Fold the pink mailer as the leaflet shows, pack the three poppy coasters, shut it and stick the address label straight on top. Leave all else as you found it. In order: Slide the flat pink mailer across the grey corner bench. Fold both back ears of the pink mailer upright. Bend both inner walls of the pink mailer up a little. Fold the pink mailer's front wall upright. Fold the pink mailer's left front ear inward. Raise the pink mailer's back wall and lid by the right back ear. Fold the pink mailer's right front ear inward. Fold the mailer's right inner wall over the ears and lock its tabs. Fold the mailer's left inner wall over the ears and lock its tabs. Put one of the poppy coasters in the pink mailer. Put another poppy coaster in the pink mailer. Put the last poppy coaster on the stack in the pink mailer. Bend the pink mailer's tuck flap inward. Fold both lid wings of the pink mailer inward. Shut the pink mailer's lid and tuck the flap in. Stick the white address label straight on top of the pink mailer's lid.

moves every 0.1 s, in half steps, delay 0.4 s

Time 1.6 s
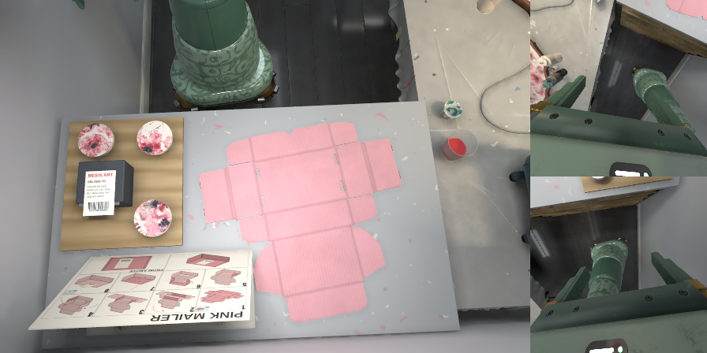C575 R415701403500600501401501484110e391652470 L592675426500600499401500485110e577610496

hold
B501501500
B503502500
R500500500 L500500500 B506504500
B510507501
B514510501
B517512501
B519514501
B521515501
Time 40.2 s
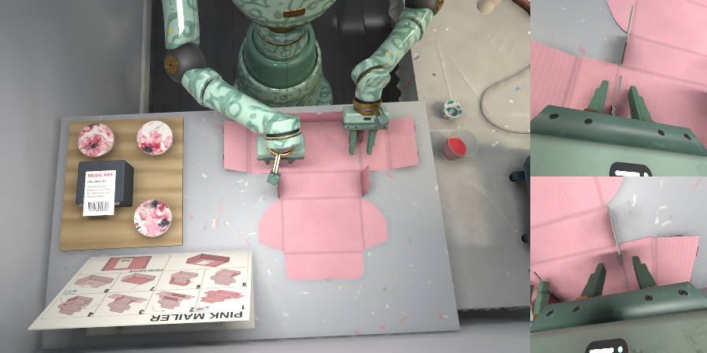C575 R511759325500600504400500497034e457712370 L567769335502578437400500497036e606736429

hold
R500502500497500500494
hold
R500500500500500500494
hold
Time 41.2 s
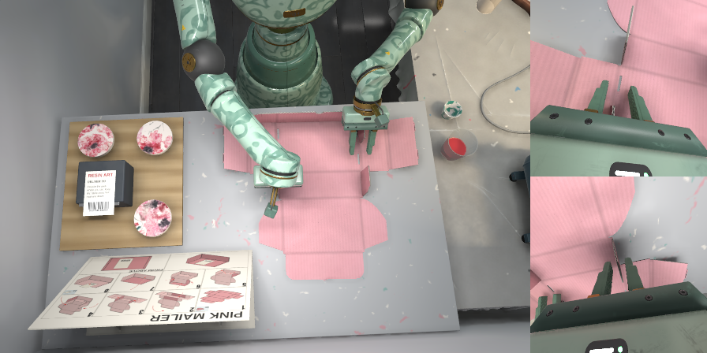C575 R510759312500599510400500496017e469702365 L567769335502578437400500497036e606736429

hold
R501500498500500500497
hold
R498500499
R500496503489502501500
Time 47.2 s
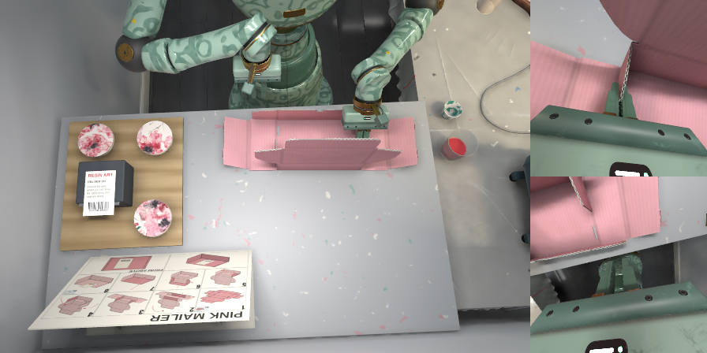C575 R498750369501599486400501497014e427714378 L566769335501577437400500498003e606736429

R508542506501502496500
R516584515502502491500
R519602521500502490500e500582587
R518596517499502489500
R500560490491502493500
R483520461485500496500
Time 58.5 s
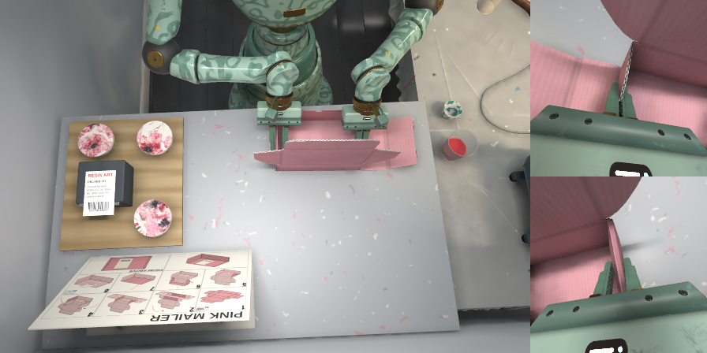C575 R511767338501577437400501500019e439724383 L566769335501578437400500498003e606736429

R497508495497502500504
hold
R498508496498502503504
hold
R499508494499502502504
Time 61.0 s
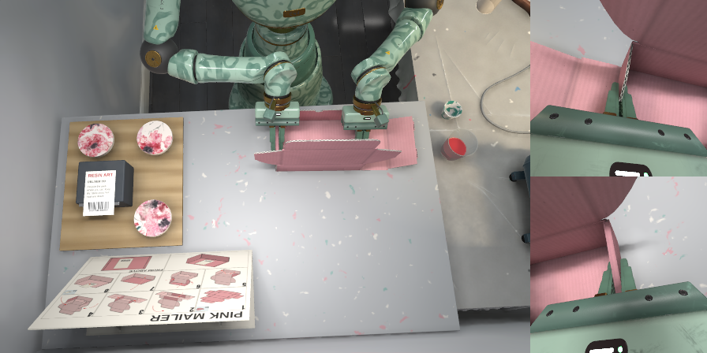C575 R510767338501577437400501499009e438724383 L566769335501578437400500498003e606736429

R505496497498504493500
R505492497498502493500
R504490498
R503490500497500500500
R501494498498500506508
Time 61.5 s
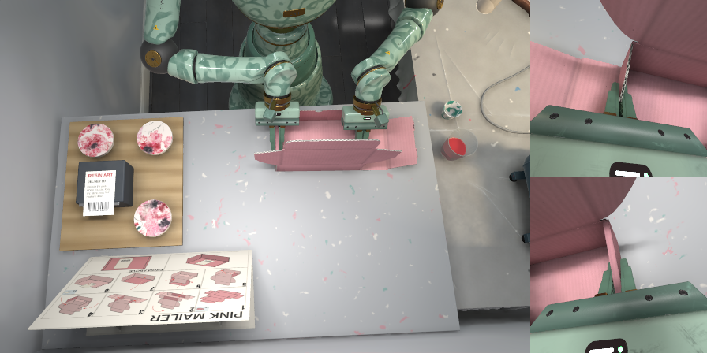C575 R510767338501577437400501499009e438724383 L566769335501578437400500498003e606736429

R501496498
hold
hold
R501506498500502500509e502498497
R501514498e502498497
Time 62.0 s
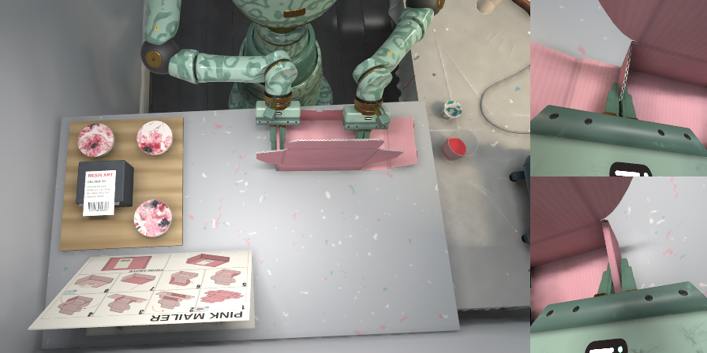C575 R511766337500577436400500500010e439724383 L567769335500578437400498498003e607735429

R500518500499502502500
R500520500499502504500
R500524500499502507500
R500528500499502507509
hold
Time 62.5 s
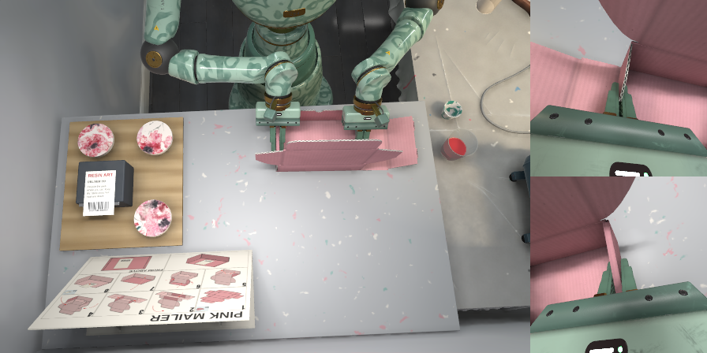C575 R510767337501577436400501500010e439724382 L567769335502578437400500498003e606736429

R501524498
hold
hold
R501522498495504509504
R501522498496502515500
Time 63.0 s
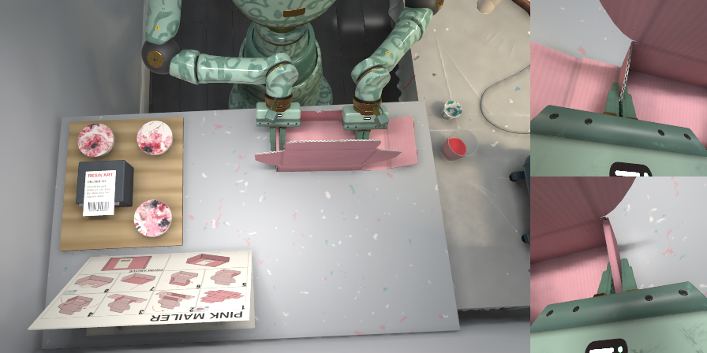C575 R510768337499578437400499499011e439724382 L567769335502577437400500498003e606735429

R501522498495504519500
R500522497495504522500
R498522499496506525500
R498520499496508527500
R498520499496508530504
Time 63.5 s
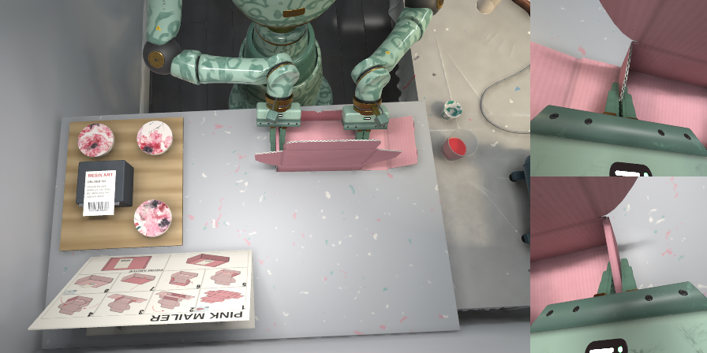C575 R510768338498578437400495498011e440724382 L566769335502577437400500498003e606736429

R498520499496508530504
R500522497496508525504
R500522497497510520504
Re535510505
R501522498495508516504
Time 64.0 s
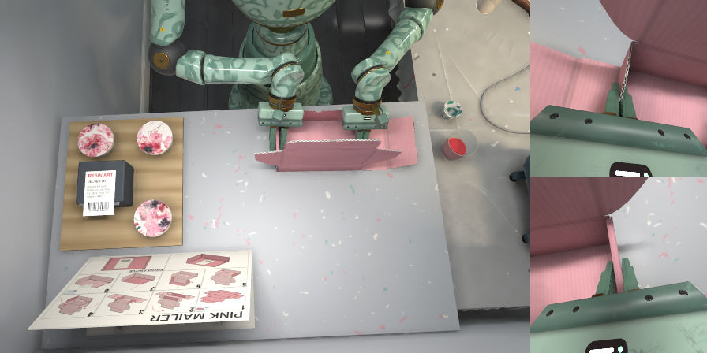C575 R510768338491577437401485496016e444725383 L567769335501577437400500498003e606735429

R501522498496508515500
hold
hold
R501524498496508515509
R501526498
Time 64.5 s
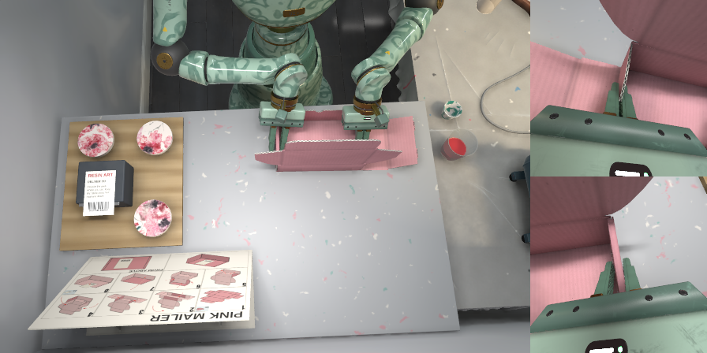C575 R509768338488576437402482497017e445725382 L567769335501577437400500498003e606735429

R502528497495506509509
R502530497
R502530497496506505509
hold
hold
R505524497493504492509
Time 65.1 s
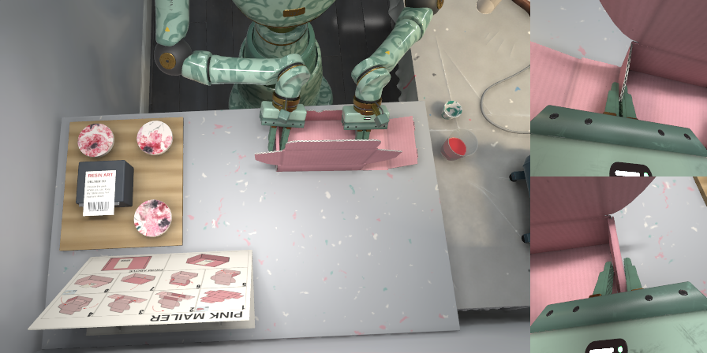C575 R509768338484576437403478498021e447726382 L567769335501577437400500498003e606735429

R507520498494504482500
R505520497494504475500
R504522498494504475500
R502522497495502481500
R500524497494498488500
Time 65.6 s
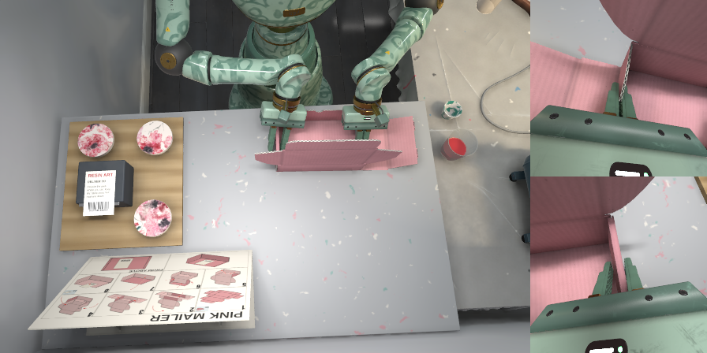C575 R510768338487577438402483499022e445725383 L567769335501577437400500498003e606735429

hold
R495522496494498498500
hold
hold
R492524497495498506490e500500500
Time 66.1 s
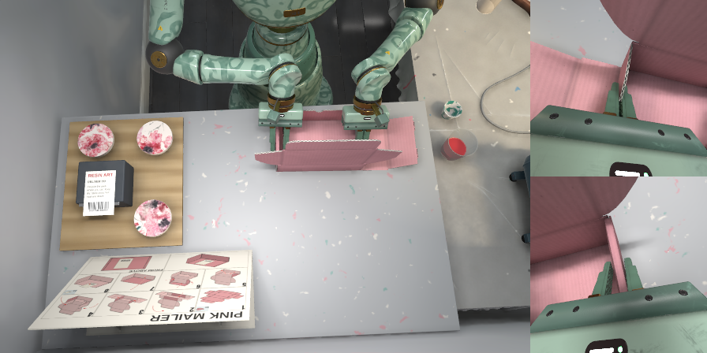C575 R511768338499578438400499501022e441725383 L567769335502577437400500498003e606735429

R492524497494498513500e508502499
R495524496493498518492e518506499
R497524498494500521492
R498524496494502523493
R498524496494502526494
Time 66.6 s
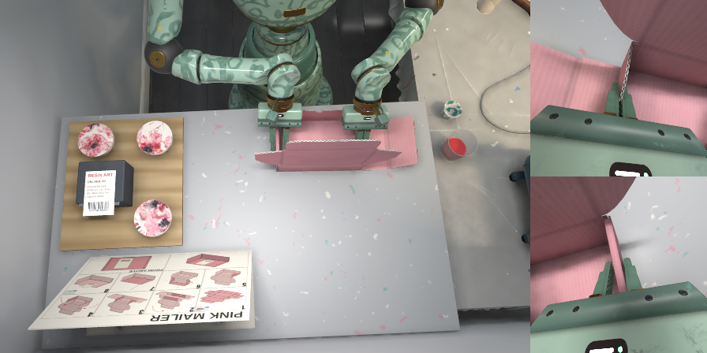C575 R511769338498579438400498501016e441724382 L567769335502577437400500498003e606735429

R498524496495504529493
R497524498495508532500
R497522498495508535500
R497522498494510533492
R498522496495510529491
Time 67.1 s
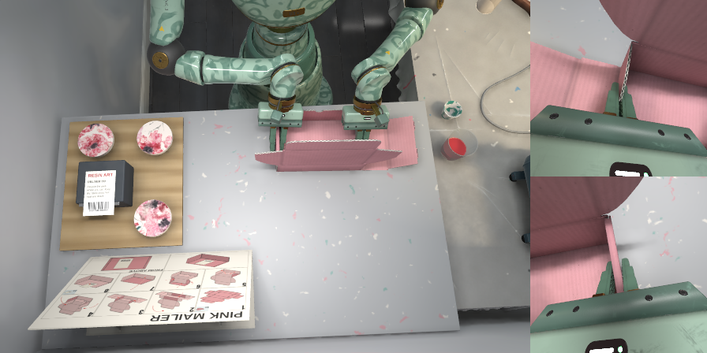C575 R510769338493578437401488497014e443725382 L567769335502577437400500498003e606735429

R500522497496510525491
R500522497495510522490
R500522497495510522490
hold
hold
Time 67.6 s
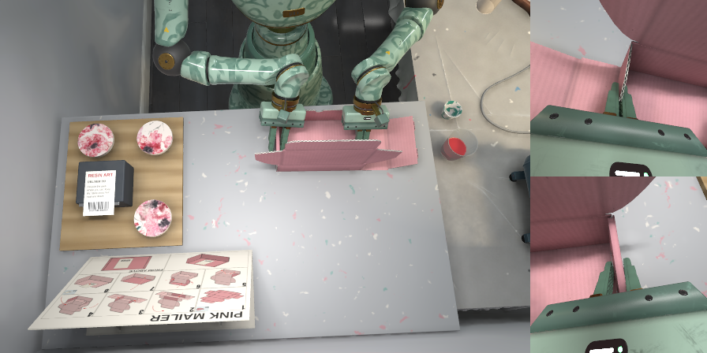C575 R509769338486576437402478496019e446726382 L567769335501577437400500498003e606735429

hold
hold
R500524497495510516509
R501524496496510512500
R502526497493508502509
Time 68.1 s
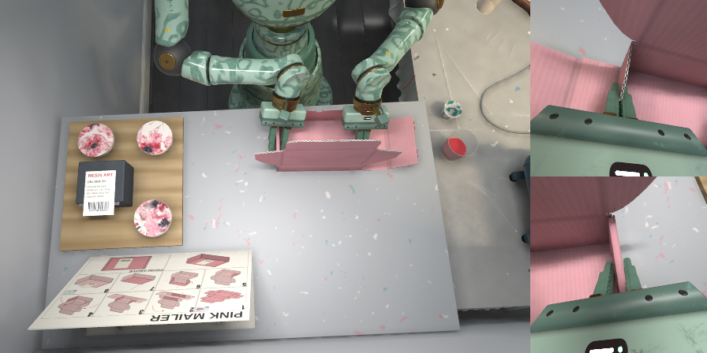C575 R509769338486576437403478496020e446726382 L567769335501577437400500498003e606735429

R504526495496506499500
R504526498496504499509
hold
R502524497
hold
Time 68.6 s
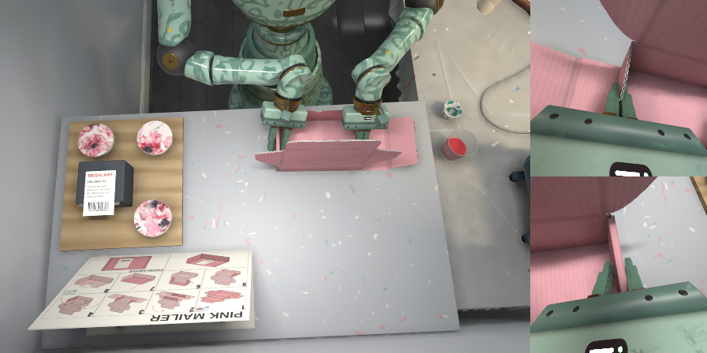C575 R509769338482576437403476498023e448726383 L567769335501577437400500498003e606735429

R502524497493504502510 L501516498497500500540
R504522495494504495500e497498498 L497516500497500500540
R504520495494504482500e480492497 L490514500497498500528
R504516495494504472500 L489494504504498501500
R501514496494502469500 L496464515517500501500e495494481
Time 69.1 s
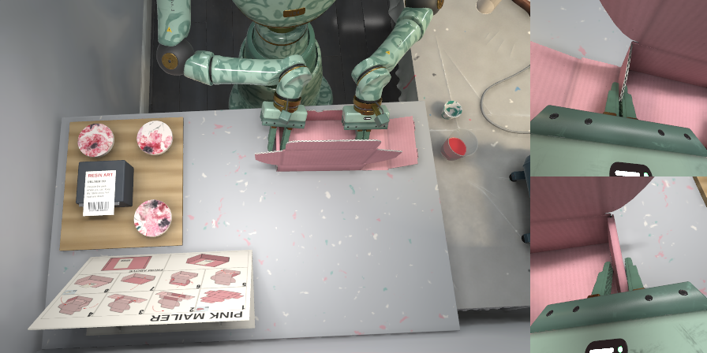C575 R509769338483576438403477498023e447726383 L567769335501577437400500498003e606735429

R498510496493502477495 L507430521528502500500e494484462
R495506496 L510414529541504500500e484478446
R497504498495500496497 L530422526547506502500e490470441
R497506498496500499500 L565438518546506506500e517458447
L596462508543504511500e542450460
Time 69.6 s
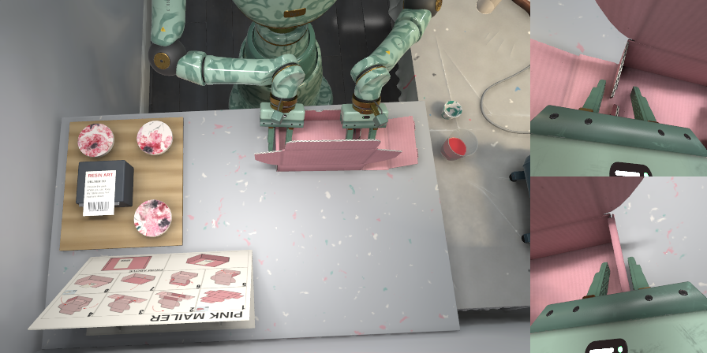C575 R511769338496578438400495500033e442724382 L565766337501581442400500498045e605735427

L617482498538504513500e555448472
L626498493533504513500e552450480
L627506491530502514500
L622524495523500510500e540458491
L615550497512500507500
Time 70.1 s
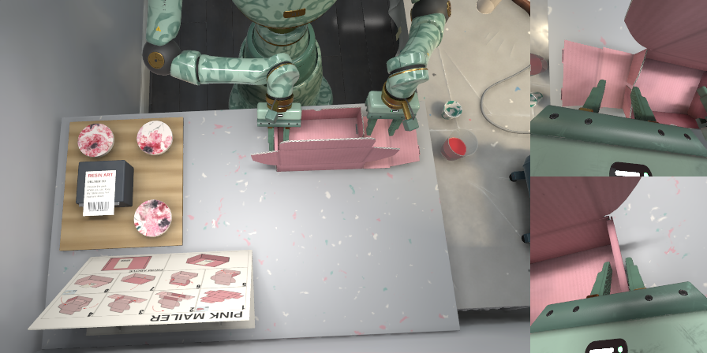C575 R511768337500577437400500501026e440724382 L581748342494598480400494502045e611724413

L588580499503500500500
L547608502499500492500
L517590501499500489500
L504544501
L498510499
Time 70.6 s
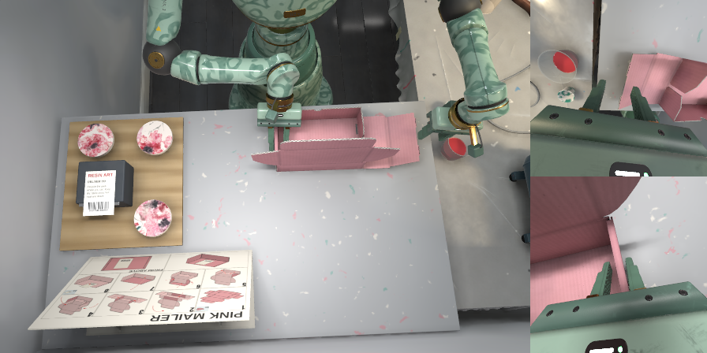C575 R511768337500577436400500501026e439724382 L614755340483599501401483501045e618716411

hold
hold
hold
hold
L497500500
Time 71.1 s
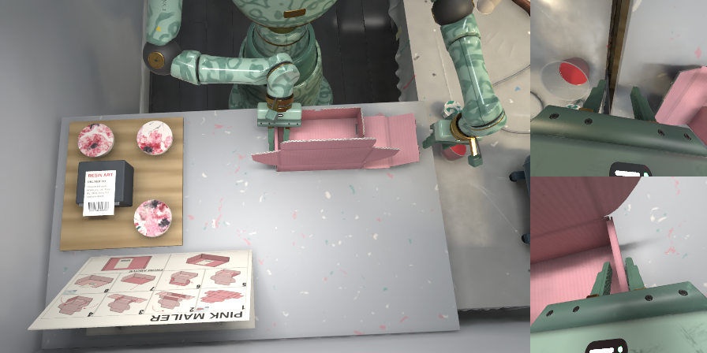C575 R511768337500577436400500501026e440724382 L618770341488599501401488501045e616719412

hold
hold
R497508500498500499495 L496502499
L477500500501500506500
R497510500497500500495 L456498501500500516500
R496508499 L443488501499500543500
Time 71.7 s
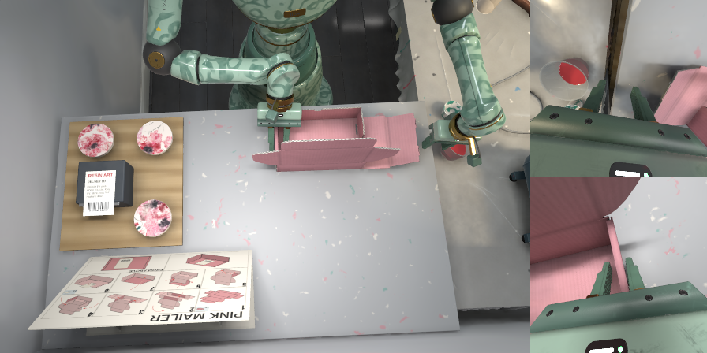C575 R511768337500577436400500501026e440724382 L617770341489599500401489501045e615719412

R496508499497498500495 L440480501500500571500
R500508500 L433478501501500580500
R498508499499502502496 L437472499501500572500
R498508499499502502500 L436470500500500561500
R498508499498502503496 L433470501500500551500
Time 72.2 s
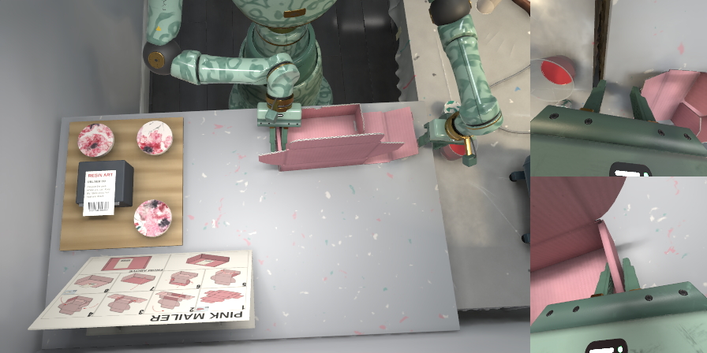C575 R511768337500577436400500501015e439724382 L608768341467594500406467501045e614720411

L430480501501500537500
R498508499498504503505 L432486502503500522500
L433488503500502513500
L439486503499502507500
R497508498498506503505 L448486505
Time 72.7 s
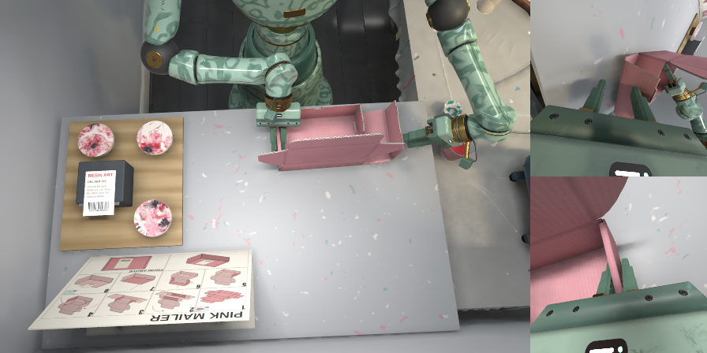C575 R511768337502577437400501499012e438723382 L591761341420560500440420501045e610719408

L458486508
L464480507e486518512
L463476504500500497500
L466480501500500487500
R497508498498506503505 L469490501500500477500
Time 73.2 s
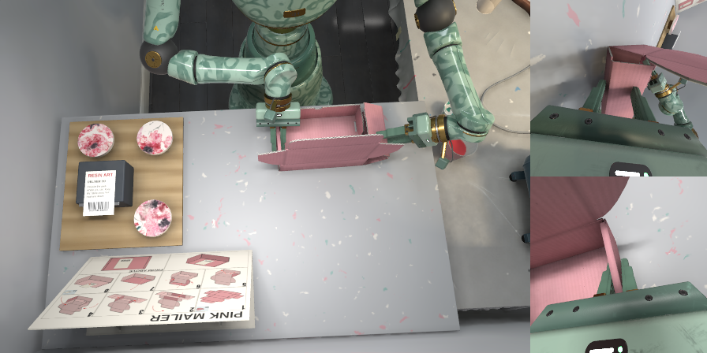C575 R511768338503577437400502498011e438723382 L576757341415553501447415501046e607724411

R498508499498504503500 L477500500500502462500
L484510500500502449500
R498508499498504503505 L490518500496500441500
L492526501490498438500e485504496
L494532498484496436500e475512503
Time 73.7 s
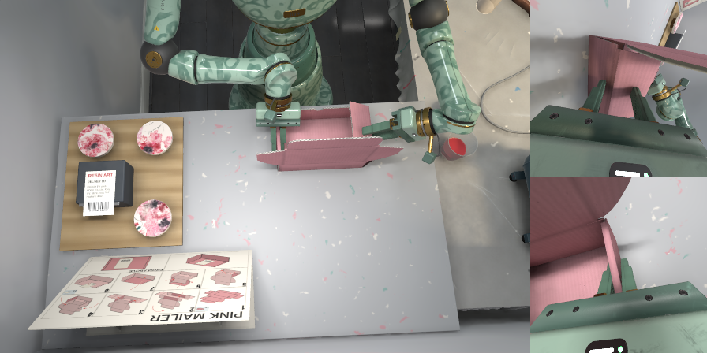C575 R511768337502577437400501499010e438724382 L567752342423563501437423501045e604727413

L497536495474496436500
L500538487461492443500
L499536482449490455500
L503534480444490471500
L505528481446494485500
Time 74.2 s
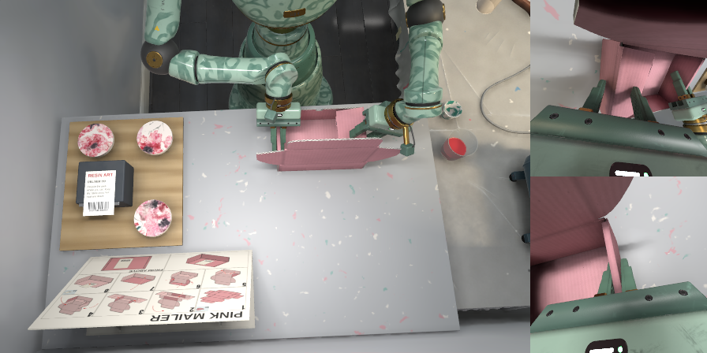C575 R511768337501577436400501499010e439724382 L564758342469595491405469503045e600729413

R498508499497502500505 L504516488467498494500
L502506494487500497500
hold
hold
hold
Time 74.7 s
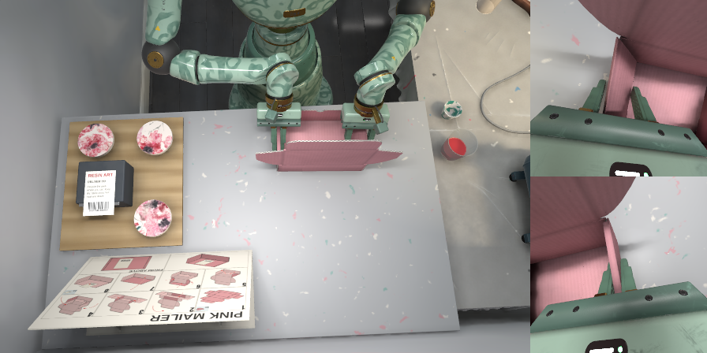C575 R511768337500577436400500500009e439724382 L564766338499586449400499501045e601736426

hold
L514494496492500501495
L523488490482500501500
L520486491480500499495
L512490494484500498500
L508494493491500498495
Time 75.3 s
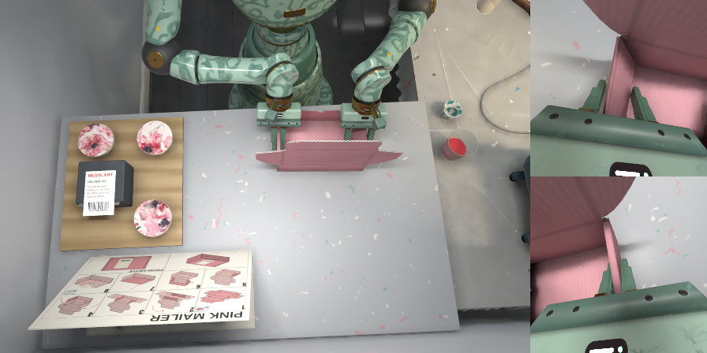C575 R511768337501577436400501500009e439724382 L564766337499584446400500501046e602736428

hold
L508502499498498499495
L508504499
L508504499500498497495
hold
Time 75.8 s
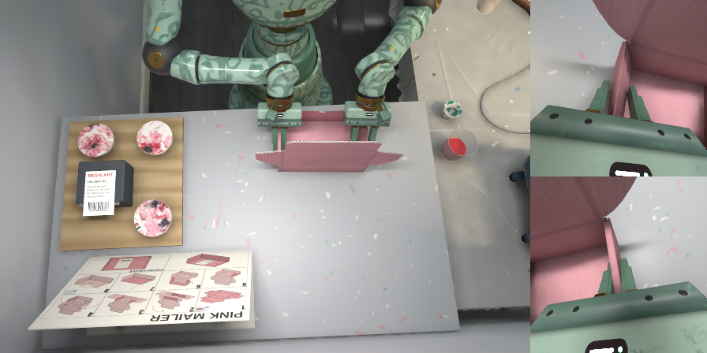C575 R512768337501577436400502500009e439724382 L566764336498577436400499502033e605737431

L507500498500498497495
hold
R492508501499500502500
L506496499498500503500
L506492499499500507500
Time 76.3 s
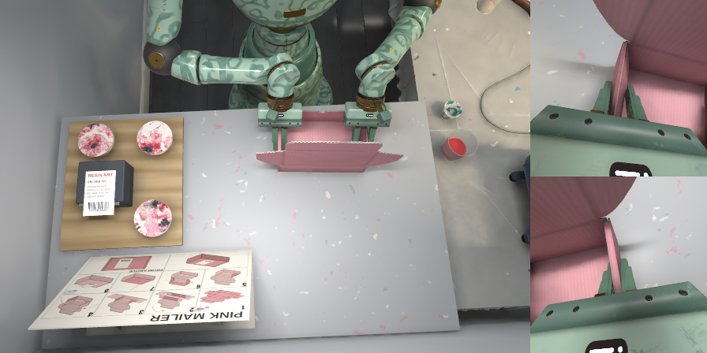C575 R512768337500577436400501500009e440724382 L566765336498577436400499502023e605737431

L506492499499500502500
L506496499499498492500
L506498499499498492497
hold
L506498499500500497500
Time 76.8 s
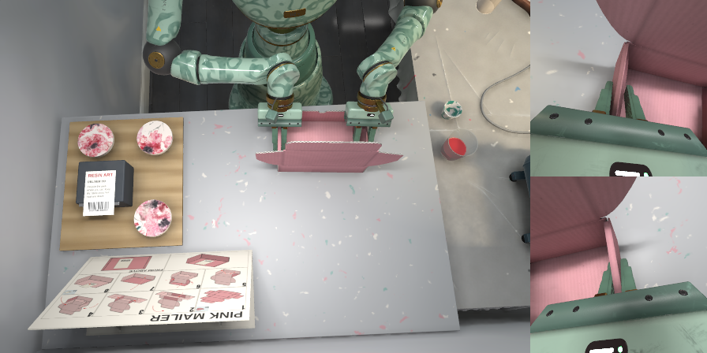C575 R512768337501577436400502500009e439724383 L566764336495577436400496502022e606736431

hold
hold
hold
hold
L506500499500498497497
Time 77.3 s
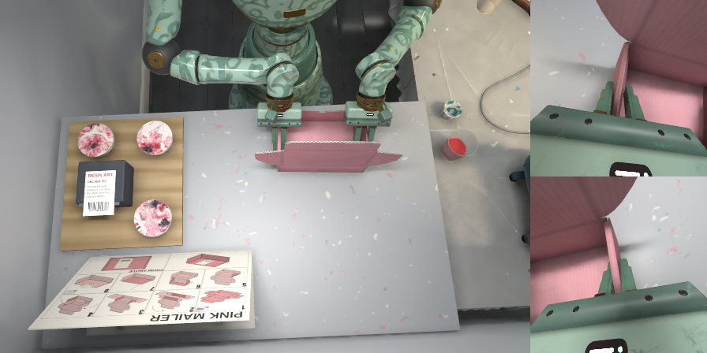C575 R512768337501577436400502500009e439724383 L566764336498577436400499502020e605737431

hold
hold
hold
hold
hold
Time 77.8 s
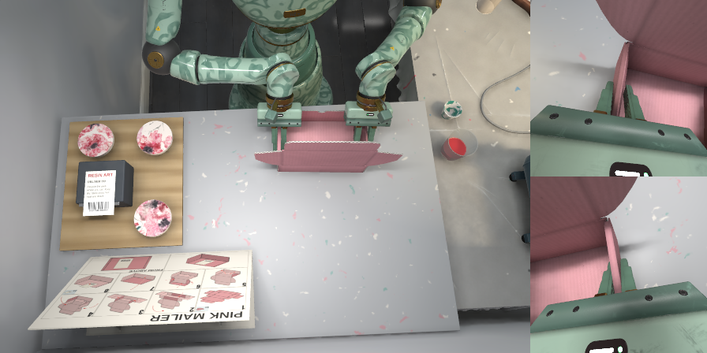C575 R512768337501577436400502500009e439724383 L567764336499577436400499502019e605737431

hold
hold
L506498499500500500497
L503498500500500503492
L503500500500500510500
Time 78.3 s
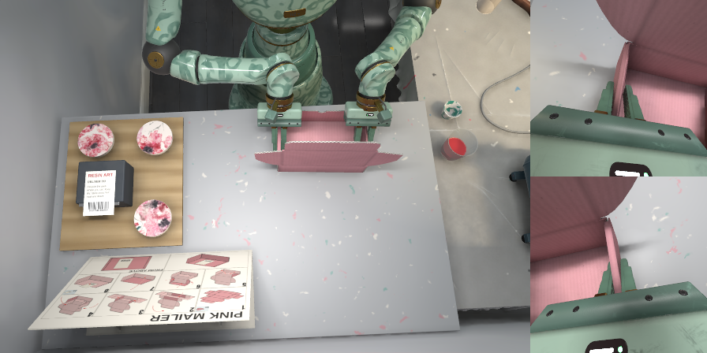C575 R512768337501577436400502500009e439724383 L567764336499577436400500501018e605737431

L499502502500500516494
L497502500501500518500e518496507
L497500500500498516500
L497498500500500510500
L497498500500500503494
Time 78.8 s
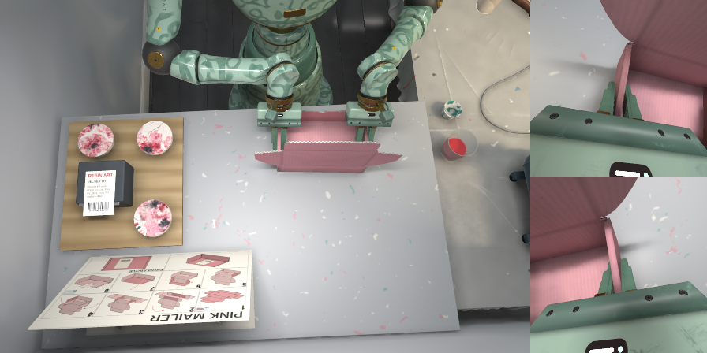C575 R511768337501577436400501500009e439724383 L567764335495577436400495502013e607736432

L499498502501500493500
L499498502500502490500
L499498502499502494500
hold
L499498502500500503496
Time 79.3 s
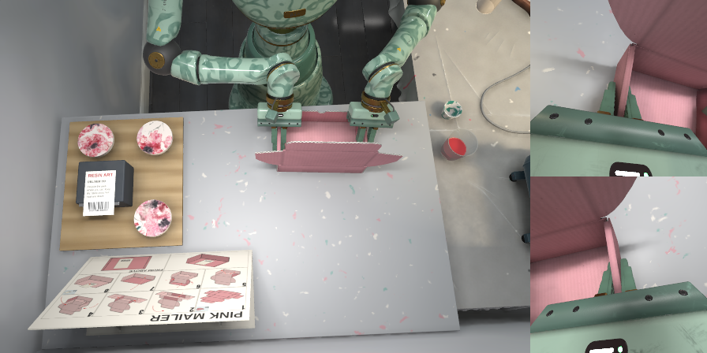C575 R511768337500577436400501501009e439724383 L567765335493576436400491501013e607736432

hold
hold
hold
L498504499500502503509
L500512500500502500500
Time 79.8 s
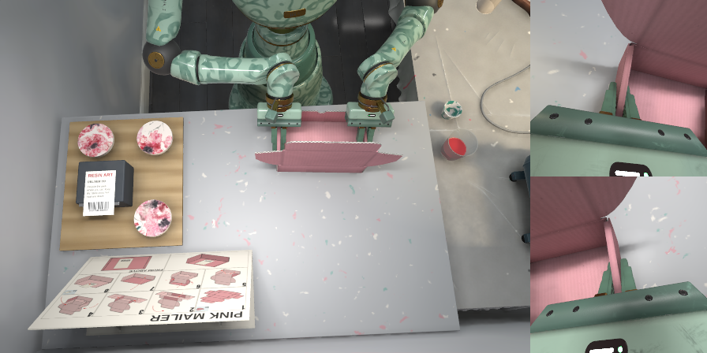C575 R511768337500577436400501501009e439724383 L567765336498577436400497501010e606737431

R497508500 L502518501501500496509
L502524501501500493500
L502528501
L502530501499500494500
L500526500498500496500
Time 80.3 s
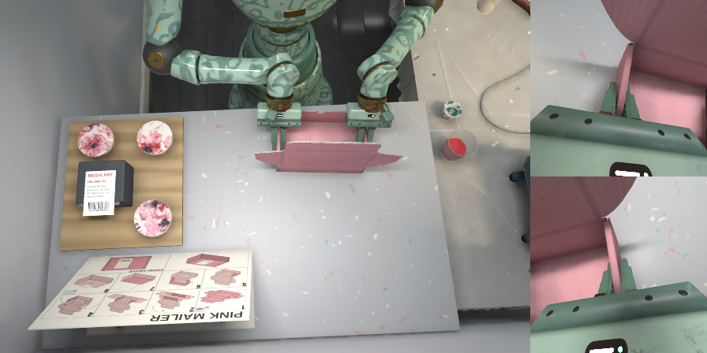C575 R511768337500577436400500501009e440724383 L567765335497576435400498501011e606736431

hold
hold
L501522498495500493490
L503524500496500486500
L503526500495500481500
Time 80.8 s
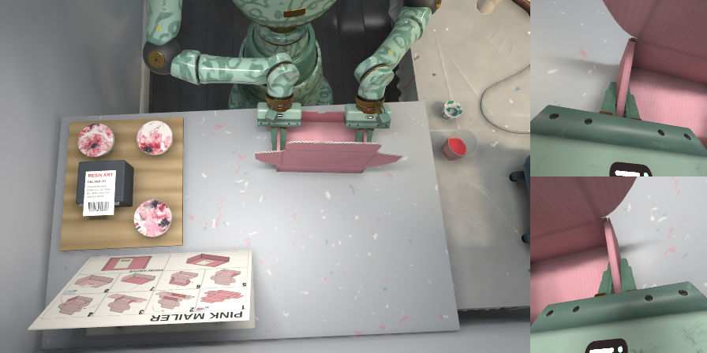C575 R511768337500577436400500501009e440724382 L567767336500578437400501501010e605737430

L504526498494500475500
L506526499494498469500
L506526499495496465500
L506524499494494462500
L506524499494492462500
